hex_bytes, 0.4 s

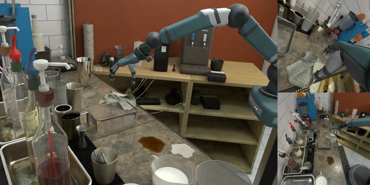R -54 422 1074, -10 99 1, -99 -10 6, 84, tips 15 -3 125, 21 97 125, 4 97 125. Camera 1445, 2 41 91, 100 -5 0

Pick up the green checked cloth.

84C89BAEE8377FD7E71D8800800800800800800800800800
